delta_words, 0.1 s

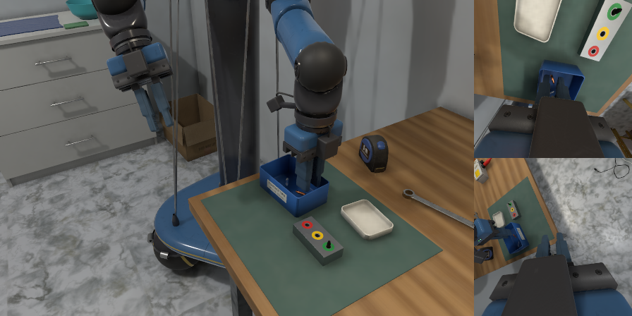R -143 297 537, 30 82 -49, -95 22 -22, 16. L 119 429 530, -1 100 0, -84 0 -54, 15. Camera 477, -2 57 82, 100 4 0

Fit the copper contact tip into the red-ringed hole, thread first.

R right 0 L down 22 tipaway 0
